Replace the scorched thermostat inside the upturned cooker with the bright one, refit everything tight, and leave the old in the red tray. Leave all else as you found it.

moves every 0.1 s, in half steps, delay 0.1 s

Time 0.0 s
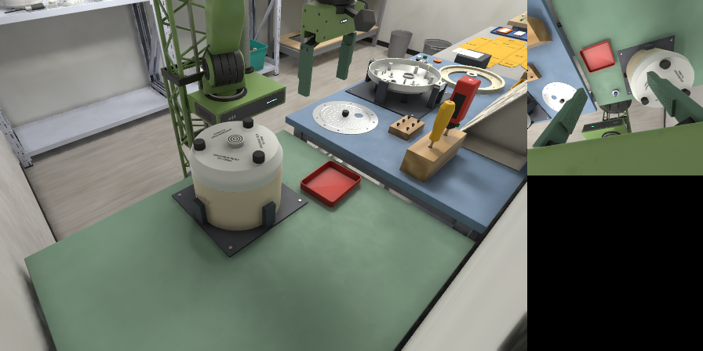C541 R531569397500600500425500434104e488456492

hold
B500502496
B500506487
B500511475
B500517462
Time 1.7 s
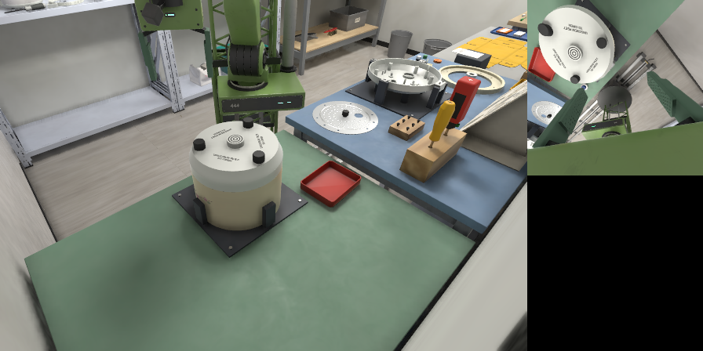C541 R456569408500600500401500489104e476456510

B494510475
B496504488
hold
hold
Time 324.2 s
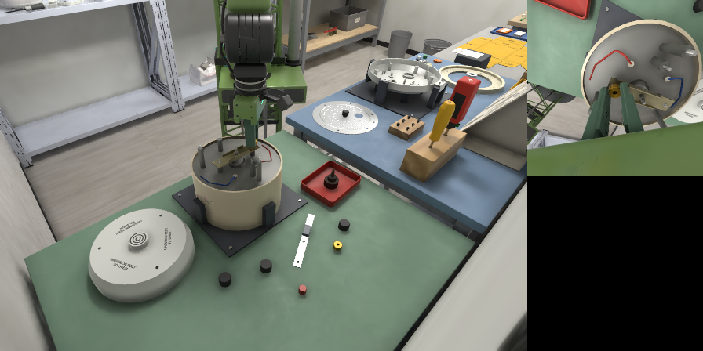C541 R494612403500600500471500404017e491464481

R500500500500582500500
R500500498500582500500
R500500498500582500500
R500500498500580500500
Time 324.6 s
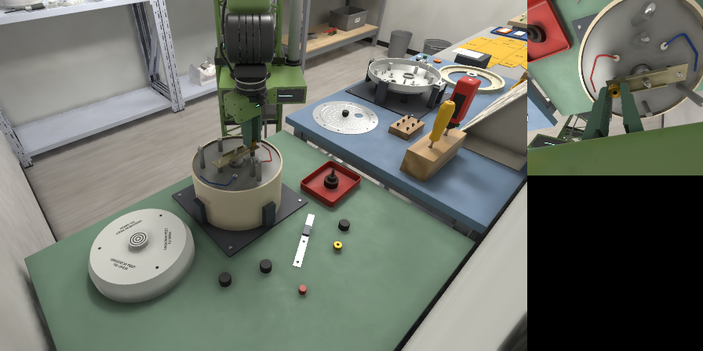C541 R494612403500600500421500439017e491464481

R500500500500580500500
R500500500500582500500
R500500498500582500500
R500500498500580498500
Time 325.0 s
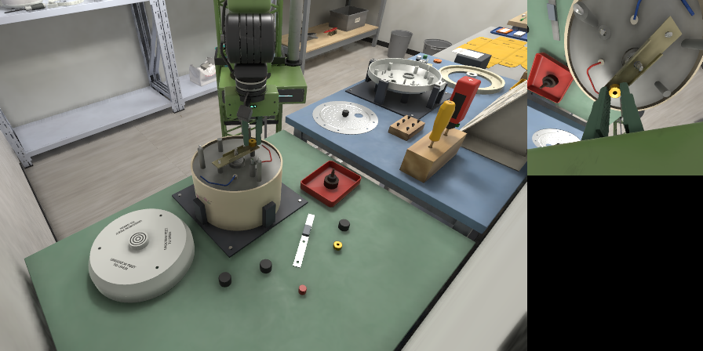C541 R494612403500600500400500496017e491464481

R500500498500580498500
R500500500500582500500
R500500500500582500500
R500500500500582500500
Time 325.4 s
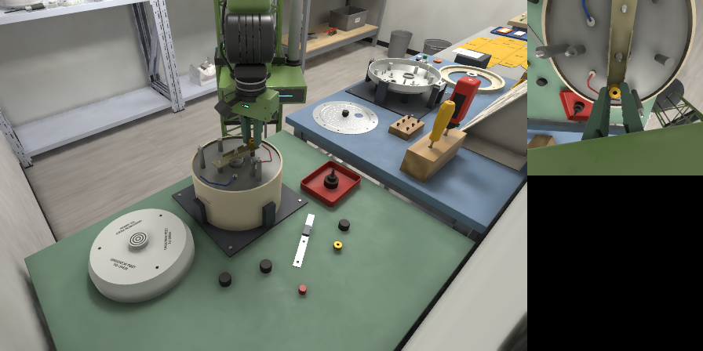C541 R494612403500600500416500555017e491464481

R500500500500582500500
R500500500500580500500
R498500500500580500500
R498500500500582500500
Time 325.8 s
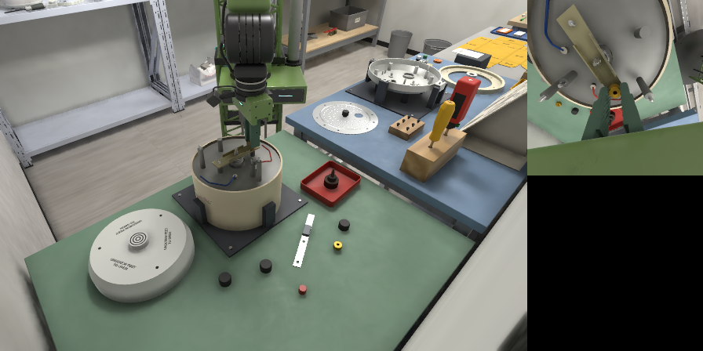C541 R494612403500600500463500593017e491464481

R500500500500582500500
R500500500500580500500
R500500500500580500500
R498500500500582500500
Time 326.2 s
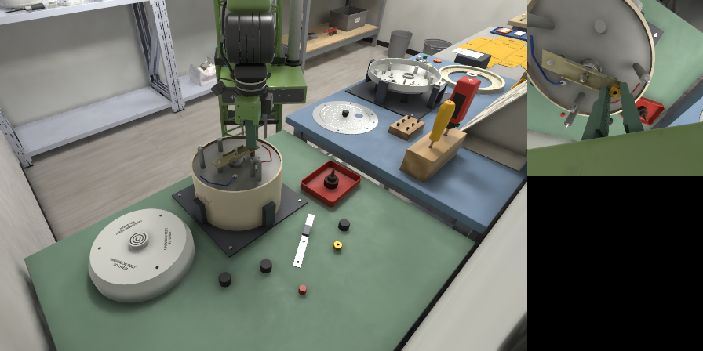C541 R494612403500600500524500597017e491464481

R498500500500582500500
R500500500500582500500
R500500500500582500500
R500500500500580500500
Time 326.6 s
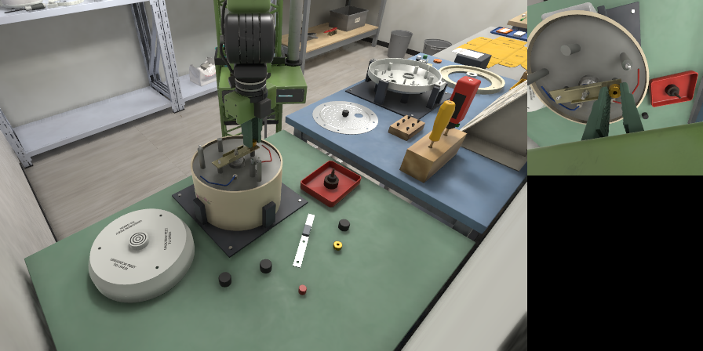C541 R494612403500600500576500565017e491464481

R498500500500558500500
R500500500500526500500
hold
hold
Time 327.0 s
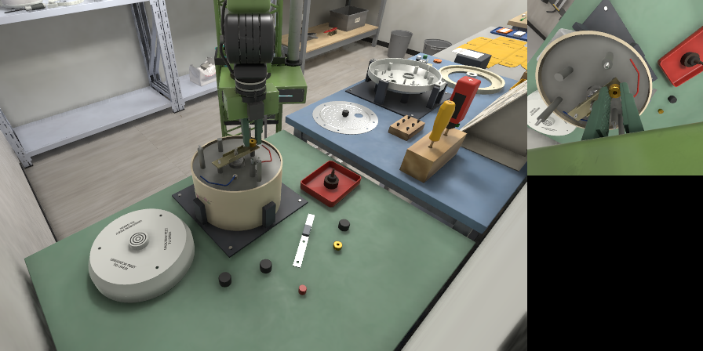C541 R494612403500600500596500528017e491464481

R500500500500488500510
R500500500500474500508
R500500500500450500500
R500498500500428500500
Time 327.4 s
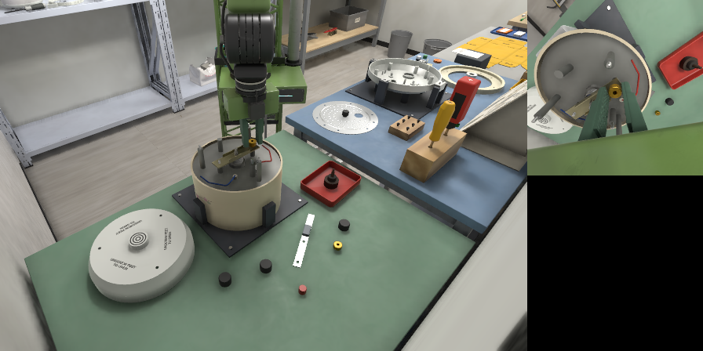C541 R494612403500600500593500537026e491464481

R500498500500420500500
R500500500500418500500
R500500500500418500500
R500500500500418500500
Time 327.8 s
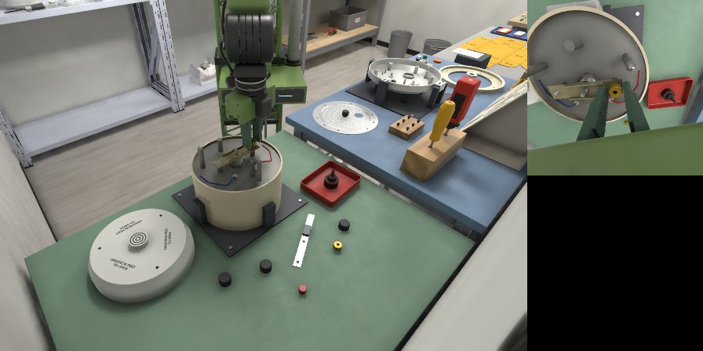C541 R494612403500600500558500582025e491464481

R500500500500420500500
R500500500500422500500
R500500500500422500500
R500500500500420500500
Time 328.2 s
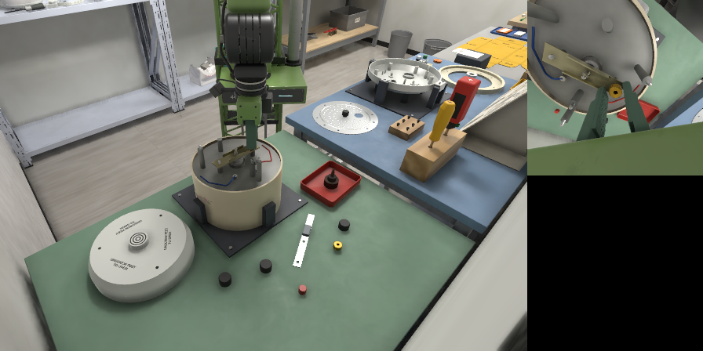C541 R494612403500600500500500600025e491464481

R500500500500420500500
R500500500500422500500
R500500500500422500500
R500500500500420500500
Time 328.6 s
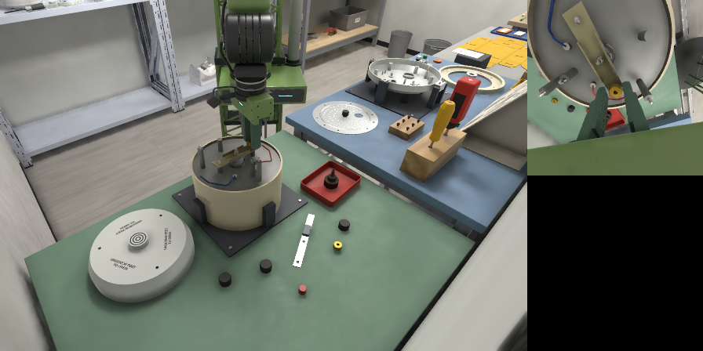C541 R494612403500600500444500583025e491464481

R500500500500420500500
R500500500500422500500
R500500500500422500500
R500500502500420500500
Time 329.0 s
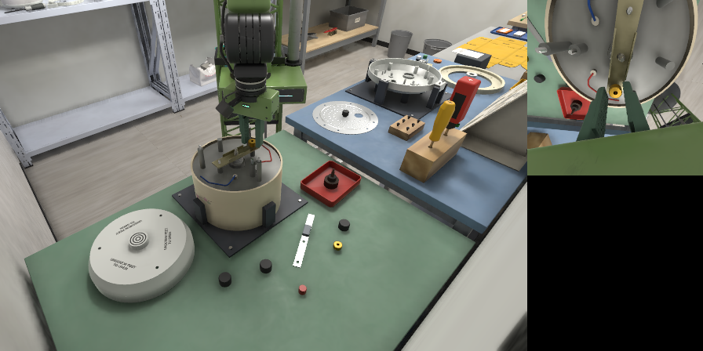C541 R494612403500600500407500536025e491464481

R500500500500420500500
R500500500500420500500
R500500500500418500500
R500500500500418500500
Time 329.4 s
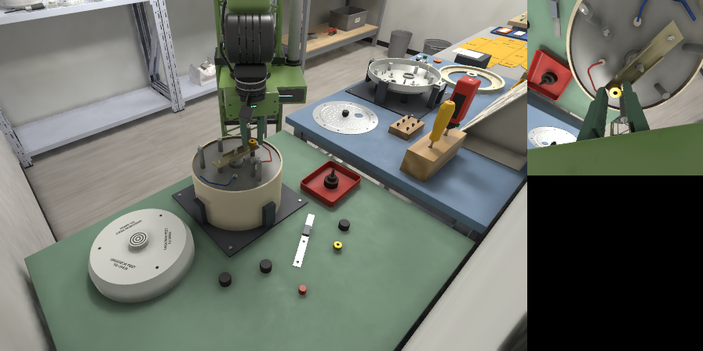C541 R494612403500600500403500476025e491464481

R500500500500418500500
R500500500500418500500
R500500500500418500500
R500500500500418500500
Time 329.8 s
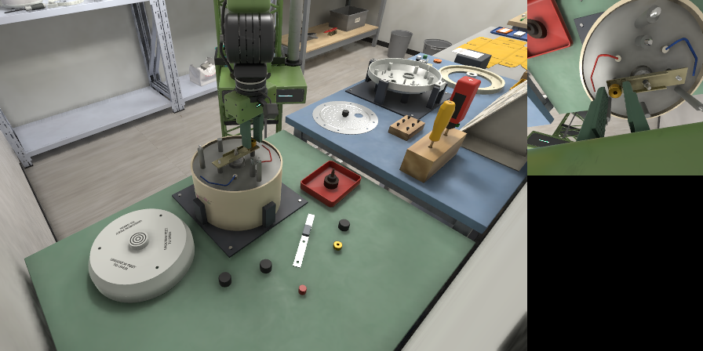C541 R494612403500600500435500424025e491464481

R500500500500418500500
R500500500500418500500
R500500500500418500500
R500500500500418500500
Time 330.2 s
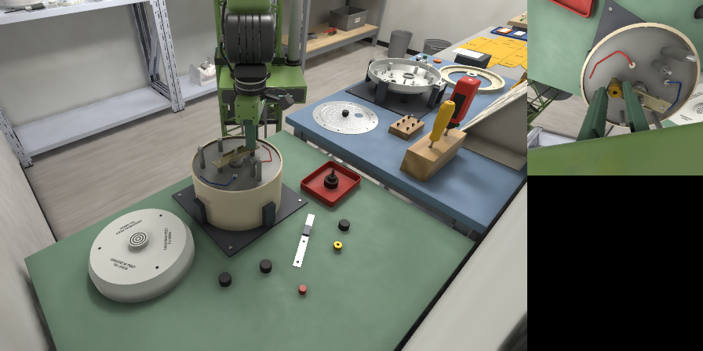C541 R494612403500600500492500400025e491464481

R500500500500418500500
R500500500500418500500
R500500500500418500500
R500500500500418500500
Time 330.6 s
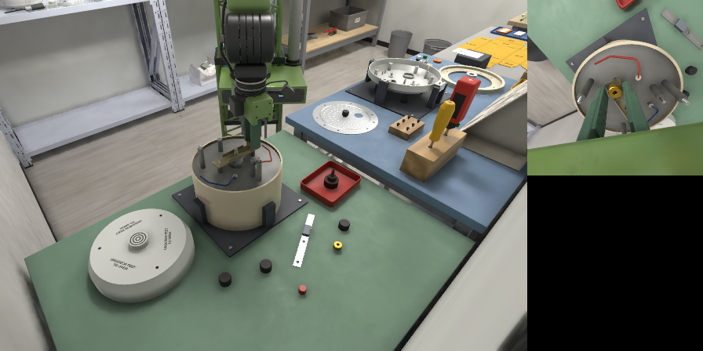C541 R494612403500600500552500415025e491464481

R500500500500418500500
R500500500500418500500
R500500500500426500500
R500500500500456500500
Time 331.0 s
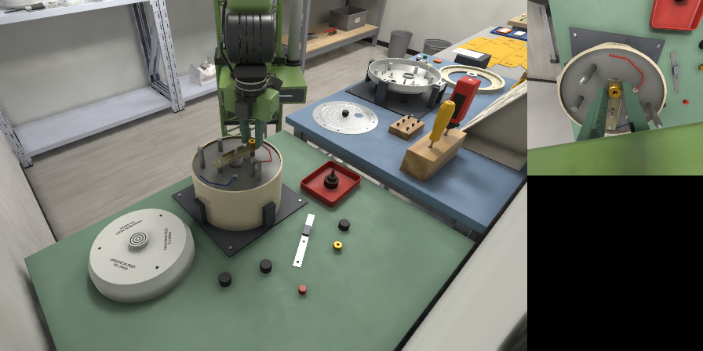C541 R494612403500600500592500461025e492464481

hold
hold
R500500500500500500484
hold
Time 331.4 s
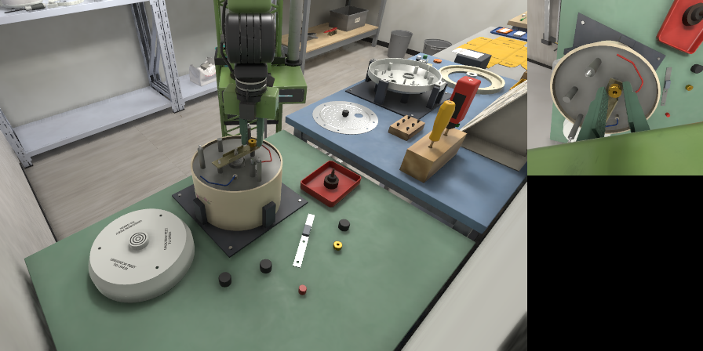C541 R494612403500600500598500480025e492464481

hold
hold
hold
R500500500500522500500
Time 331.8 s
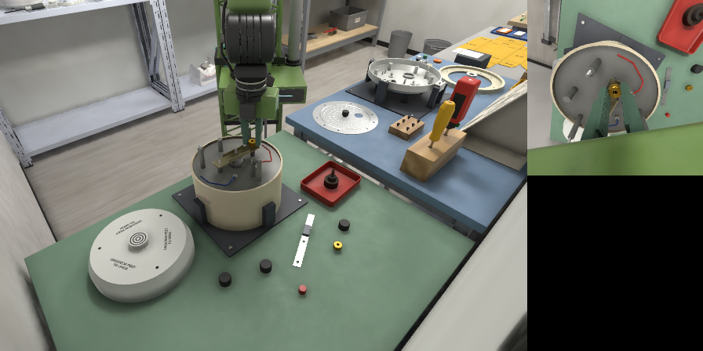C541 R494612403500600500598500480018e492464481

R500500500500556500500
R500500500500576500500
R500500500500580500500
R500500500500580500500
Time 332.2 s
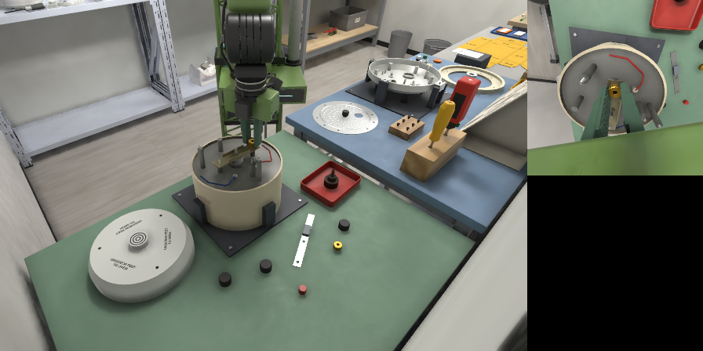C541 R494612403500600500585500447018e491464481

R500500500500582500500
R500500500500582500500
R500500500500582500500
R500500500500580500500
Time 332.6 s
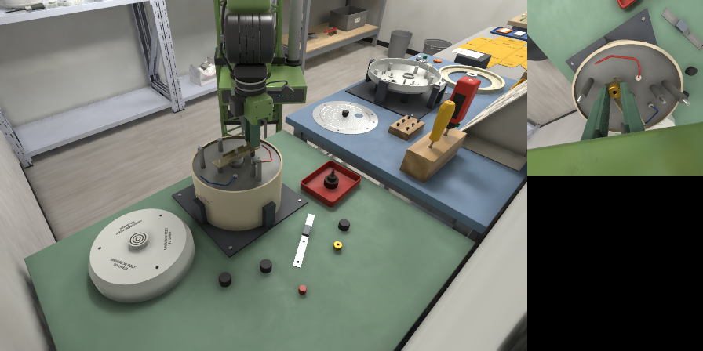C541 R494612403500600500539500408018e491464481

R500500500500580500500
R500500500500582500500
R500500500500582500500
R500500500500580500500
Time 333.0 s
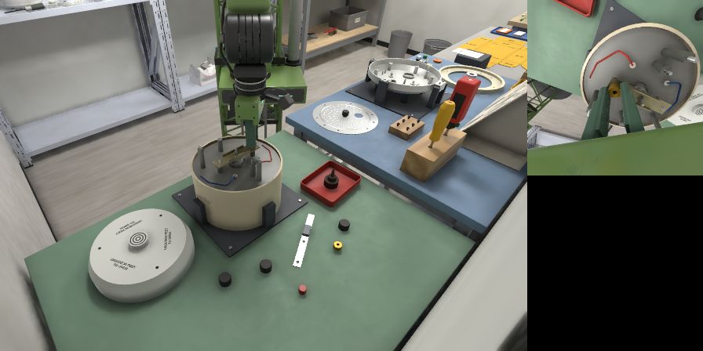C541 R494612403500600500478500402018e491464481

R500500500500580500500
R500500500500582500500
R500500500500582500500
R500500500500582500500
